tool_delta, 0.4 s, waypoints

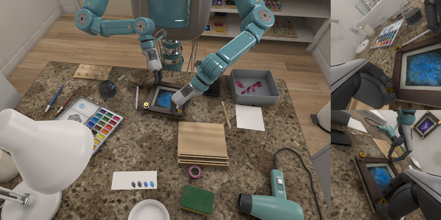R -40 623 650, 0 100 0, 28 0 -96, 9, tips 14 33 124, 24 55 126, 6 58 125. L 58 623 469, 1 100 0, 90 -1 44, 8, tips 17 -34 124, 24 -58 125, 6 -58 125. Base. Camera 672, 0 80 60, 100 0 0

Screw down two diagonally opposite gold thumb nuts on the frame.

R501499500500500565491t503512497i499494498m499494497 L498499499500500564492t499488496i499506498m500506498 B500500500
